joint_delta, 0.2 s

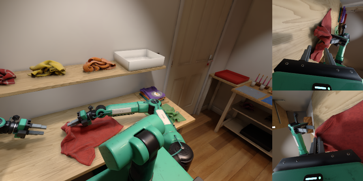R joints 89 26 -89 97 -77 19 -113, 624 131 100, 22 92 -32, 6 -34 -94, 3. L joints 87 53 -81 73 146 -83 3, 658 277 98, -12 -86 -49, -21 -46 86, 42. Torso joints 395. Base. Camera -118 170 757, 70 -51 -51, -56 -83 7

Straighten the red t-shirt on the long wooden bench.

R498500500500499499499502 L436510554528540532525501 T502 B500500500
